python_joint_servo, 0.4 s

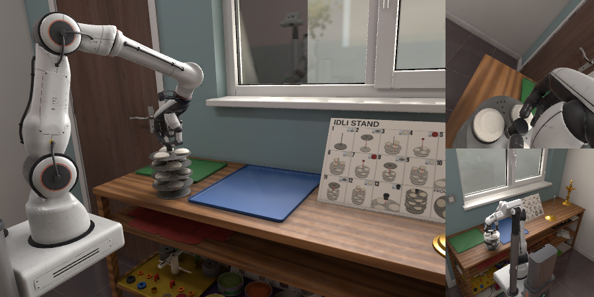R joints 18 6 108 13 88 -136, 515 -9 1006, 1 -1 -100, 21 98 0, 17, tips 24 40 154, 24 94 157, 9 61 105, -14 57 94, -30 56 84. Torso joints 461. Base. Camera -398 -873 1312, 80 55 -25, 55 -83 -6
arm.servo_j([0.310, 0.102, 1.887, 0.224, 1.530, -2.365])
arm.gripper.move(0.017)
arm.move_thumb(0.024, 0.040, 0.154)
arm.move_index(0.024, 0.094, 0.157)
arm.move_middle(0.009, 0.061, 0.105)
arm.move_ring(-0.014, 0.057, 0.094)
arm.move_little(-0.030, 0.056, 0.084)
torso.move(0.461)
base.move(0.000, 0.000, 0.000)

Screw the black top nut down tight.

arm.servo_j([0.245, 0.287, 1.658, -0.088, 1.927, -2.852])
arm.gripper.move(0.016)
arm.move_index(0.024, 0.093, 0.156)
arm.move_middle(0.009, 0.062, 0.106)
